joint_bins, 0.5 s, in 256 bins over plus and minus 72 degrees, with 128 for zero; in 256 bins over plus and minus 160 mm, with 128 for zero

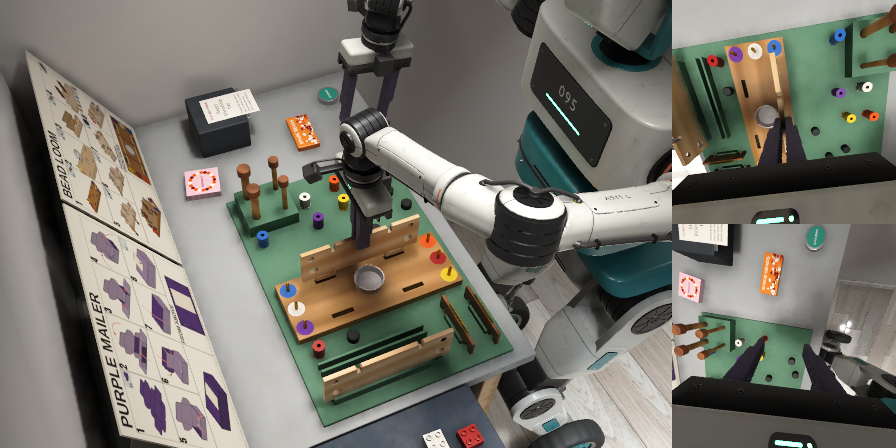R joints 113 77 -105 132 -88 86 -39, 363 -302 154, 15 2 -99, -99 -6 -15, 70. L joints 101 2 -105 77 -75 78 -103, 462 -45 109, 0 0 -100, 7 -100 0, 7. Torso joints 324. Base. Camera 758 681 1114, -20 -60 -78, -95 32 0

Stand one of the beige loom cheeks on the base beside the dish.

128 128 128 128 128 128 128 140 127 128 127 129 127 127 128 0 128 128 128 128
